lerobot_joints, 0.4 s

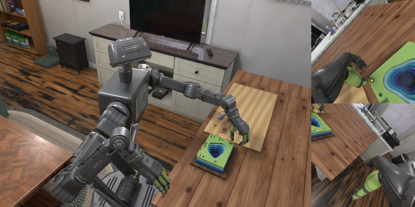R joints -32 68 80 133 90 -101 22, 303 -420 1085, -1 0 -100, 100 0 -1, 96, tips 15 -12 123, 21 106 124, 4 106 125, -13 107 122, -28 104 102. L joints 66 20 -54 79 47 -75 22, 639 62 933, -1 1 -100, -91 42 1, 30, tips 16 -24 125, 24 -70 125, 7 -70 126, -10 -40 66, -22 -39 59. Torso joints 398. Base. Camera 447 -946 1829, -20 79 -58, 96 27 2
{"right_j1.pos": -32.4, "right_j2.pos": 68.2, "right_j3.pos": 80.3, "right_j4.pos": 133.2, "right_j5.pos": 90.2, "right_j6.pos": -101.4, "right_j7.pos": 22.0, "right_grip.pos": 100, "right_thumb_x.pos": 14.9, "right_thumb_y.pos": -12.1, "right_thumb_z.pos": 123.1, "right_index_x.pos": 21.1, "right_index_y.pos": 105.7, "right_index_z.pos": 124.2, "right_middle_x.pos": 3.9, "right_middle_y.pos": 106.3, "right_middle_z.pos": 125.3, "right_ring_x.pos": -12.5, "right_ring_y.pos": 106.7, "right_ring_z.pos": 121.6, "right_little_x.pos": -28.2, "right_little_y.pos": 104.4, "right_little_z.pos": 102.2, "left_j1.pos": 66.5, "left_j2.pos": 19.8, "left_j3.pos": -54.2, "left_j4.pos": 79.3, "left_j5.pos": 46.8, "left_j6.pos": -75.5, "left_j7.pos": 21.5, "left_grip.pos": 32, "left_thumb_x.pos": 15.8, "left_thumb_y.pos": -24.5, "left_thumb_z.pos": 124.9, "left_index_x.pos": 23.9, "left_index_y.pos": -69.7, "left_index_z.pos": 125.0, "left_middle_x.pos": 6.6, "left_middle_y.pos": -69.7, "left_middle_z.pos": 125.6, "left_ring_x.pos": -9.9, "left_ring_y.pos": -40.5, "left_ring_z.pos": 66.0, "left_little_x.pos": -21.6, "left_little_y.pos": -39.1, "left_little_z.pos": 59.4, "t1.pos": 397.6, "forward.pos": 0.0, "left.pos": 0.0, "turn_left.pos": 0.0}

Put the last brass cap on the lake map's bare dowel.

{"right_j1.pos": -32.4, "right_j2.pos": 68.0, "right_j3.pos": 80.4, "right_j4.pos": 133.3, "right_j5.pos": 90.2, "right_j6.pos": -101.5, "right_j7.pos": 21.9, "right_grip.pos": 100, "right_thumb_x.pos": 14.9, "right_thumb_y.pos": -12.0, "right_thumb_z.pos": 123.1, "right_index_x.pos": 21.1, "right_index_y.pos": 105.6, "right_index_z.pos": 124.2, "right_middle_x.pos": 3.9, "right_middle_y.pos": 106.3, "right_middle_z.pos": 125.3, "right_ring_x.pos": -12.6, "right_ring_y.pos": 106.7, "right_ring_z.pos": 121.6, "right_little_x.pos": -28.2, "right_little_y.pos": 104.3, "right_little_z.pos": 102.2, "left_j1.pos": 66.4, "left_j2.pos": 20.1, "left_j3.pos": -54.1, "left_j4.pos": 79.7, "left_j5.pos": 46.7, "left_j6.pos": -75.4, "left_j7.pos": 21.6, "left_grip.pos": 30, "left_thumb_x.pos": 14.8, "left_thumb_y.pos": -26.9, "left_thumb_z.pos": 124.9, "left_index_x.pos": 23.8, "left_index_y.pos": -69.8, "left_index_z.pos": 125.0, "left_middle_x.pos": 6.6, "left_middle_y.pos": -68.7, "left_middle_z.pos": 125.6, "left_ring_x.pos": -9.9, "left_ring_y.pos": -40.6, "left_ring_z.pos": 65.6, "left_little_x.pos": -21.3, "left_little_y.pos": -39.1, "left_little_z.pos": 59.4, "t1.pos": 397.8, "forward.pos": -0.1, "left.pos": 0.0, "turn_left.pos": 0.0}
